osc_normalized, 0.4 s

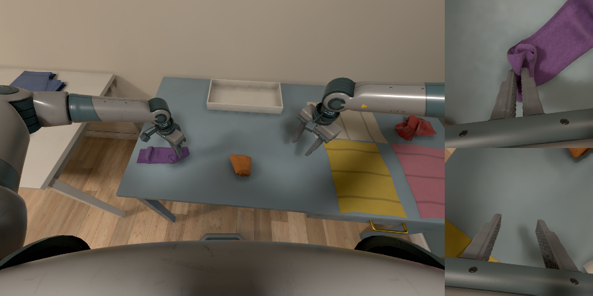R 503 -313 988, 1 0 -100, 84 55 1, 60. L 535 197 878, -5 -7 -100, 62 78 -8, 9. Base. Head 0 58. Camera 125 0 1582, 53 0 -85, 0 -100 0

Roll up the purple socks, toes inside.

[0.000, 0.000, 0.000, 0.000, 0.000, 0.000, 0.06, 0.006, 0.006, 0.007, -0.009, 0.014, 0.015, 0.91, 0.000, 0.000, 0.000, 0.000, 0.000]
